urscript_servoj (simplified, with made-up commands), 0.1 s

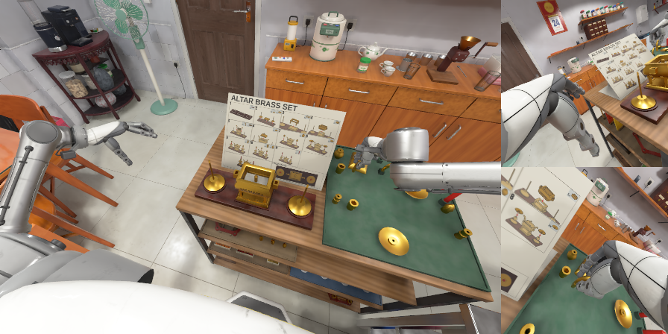R joints 83 61 -109 114 30 -51 104, 664 -204 134, 3 2 -100, 100 0 3, 4, tips 17 39 134, 25 62 135, 7 58 135, -11 46 61. L joints -13 47 34 114 92 -69 -21, 466 524 177, 25 -38 -89, -88 30 -38, 104, tips 9 10 133, 25 -112 135, 6 -113 135, -11 -113 131. Torso joints 806. Base. Camera 127 24 659, 60 19 -78, 30 -95 0
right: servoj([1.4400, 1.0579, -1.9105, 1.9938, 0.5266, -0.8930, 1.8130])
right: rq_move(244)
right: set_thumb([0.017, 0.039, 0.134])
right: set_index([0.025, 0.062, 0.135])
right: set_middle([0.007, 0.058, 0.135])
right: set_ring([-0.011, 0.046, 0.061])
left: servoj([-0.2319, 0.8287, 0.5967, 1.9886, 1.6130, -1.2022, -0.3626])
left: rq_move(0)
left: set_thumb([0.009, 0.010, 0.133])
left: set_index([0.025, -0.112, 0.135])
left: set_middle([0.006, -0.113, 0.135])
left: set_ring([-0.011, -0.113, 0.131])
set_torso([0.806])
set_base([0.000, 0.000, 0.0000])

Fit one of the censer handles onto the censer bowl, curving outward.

right: servoj([1.4454, 1.0285, -1.8861, 2.1214, 0.5167, -1.0294, 1.8870])
right: rq_move(255)
right: set_thumb([0.017, 0.048, 0.132])
right: set_index([0.024, 0.056, 0.133])
right: set_middle([0.007, 0.055, 0.134])
right: set_ring([-0.011, 0.045, 0.061])
set_base([0.000, 0.000, -0.0001])
